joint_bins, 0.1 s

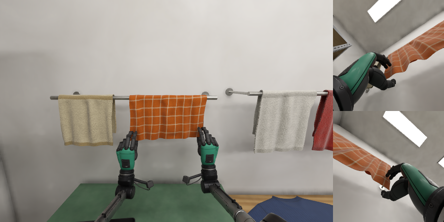R joints 66 0 -37 11 34 86 -2, 708 -158 1250, 84 8 53, -53 -4 85, 45, tips 15 16 125, 24 77 126, 6 76 125, -10 40 66, -21 39 60. L joints 56 0 -22 26 20 80 -5, 695 146 1236, 84 -6 53, 53 -4 -85, 44, tips 15 -17 124, 24 -76 125, 6 -76 125, -10 -40 66, -21 -39 60. Torso joints 356. Base. Head 0 9. Camera 108 0 1471, 98 0 -18, 0 -100 0

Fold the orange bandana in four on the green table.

126 129 128 132 128 127 127 98 128 129 128 128 126 128 128 127 128 128 128 128 128 128 128 129 128 128 126 128 129 128 95 128 127 128 128 129 128 128 129 128 128 128 128 128 128 128 128 128 128 128 128 128
